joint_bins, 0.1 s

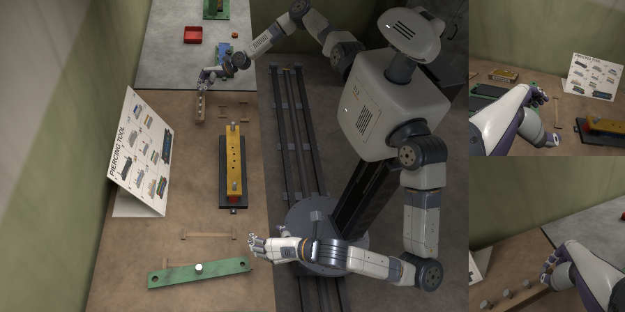R joints 6 86 -45 89 154 12 0, 522 -574 75, 60 42 -69, 57 -82 0, 1, tips 15 36 124, 16 60 126, 6 45 62, -10 42 56, -22 42 51. L joints 8 45 4 116 74 -63 40, 520 248 228, 6 -76 -65, -100 -8 0, 70, tips 15 -4 124, 21 -90 125, 4 -90 126, -13 -89 122, -28 -92 108. Torso joints 734. Base. Camera 788 676 1219, -21 -58 -79, -96 28 4

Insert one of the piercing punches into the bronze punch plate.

122 127 135 128 132 128 123 0 128 128 128 128 128 128 128 128 128 128 128 128 128 128 128 128 128 128 128 128 128 128 186 128 128 128 128 128 128 128 128 128 128 128 128 128 128 128 128 128 128 128
